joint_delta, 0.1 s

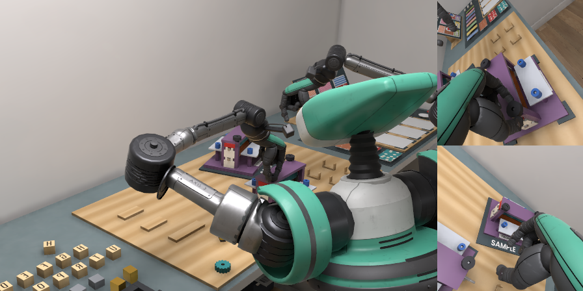R joints 144 51 -99 97 101 -72 23, 581 -161 1050, 0 0 -100, 91 42 0, 20, tips 15 22 124, 15 71 125, 7 43 74, -10 40 66, -21 40 59. L joints 131 41 -94 115 105 -57 10, 461 -14 950, 0 0 -100, -42 91 0, 14, tips 16 -26 124, 15 -68 125, 7 -44 70, -9 -40 62, -21 -39 56. Torso joints 121. Base. Camera -663 769 1566, 82 -45 -37, -47 -88 2

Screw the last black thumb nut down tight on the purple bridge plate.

R498501499501499502500499t500500500i500500500m500500500l500500500 L592467437561353468890504t500503499i500498500m500500500l500500500 T501 B500500500
